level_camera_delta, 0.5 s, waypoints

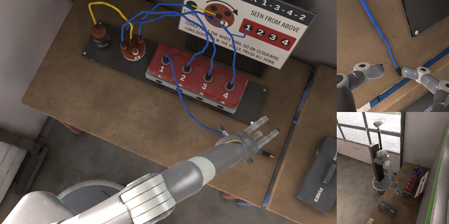R 295 1430 206, 35 91 20, 71 -40 57, 31, tips 0 -28 158, 30 125 157, 0 26 160, -30 122 160. Base. Camera 1507, 0 97 23, 100 0 0

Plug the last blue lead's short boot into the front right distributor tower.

R583508477451460494499t500500500m500501500r500504496 B500500500
